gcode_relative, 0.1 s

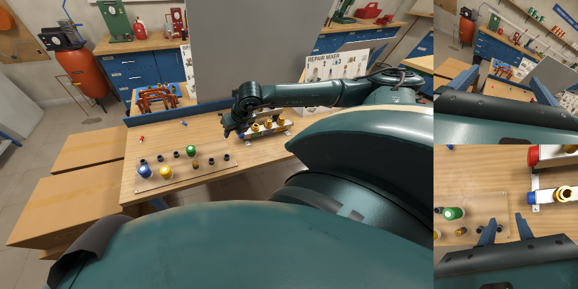R 393 -331 109, 32 -6 -95, -18 -98 0, 40. L 406 194 509, 88 -42 -23, -36 -90 25, 110. Base. Head -35 50. Camera 93 -45 519, 53 -37 -76, -58 -82 0

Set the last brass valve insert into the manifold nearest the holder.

T1 G91 G1 X2.1 Y23.5 Z-1.5 A0.2 B-0.1 C3.3 S40.4
